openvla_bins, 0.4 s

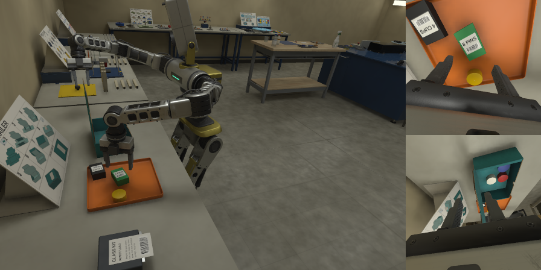R -607 -260 1264, 12 99 5, 90 -13 42, 44. L -321 115 964, -9 86 50, 99 11 -1, 77. Base. Camera 708, 9 -86 -50

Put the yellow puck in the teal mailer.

128 128 128 128 128 128 102 141 161 81 133 89 105 180 128 128 128
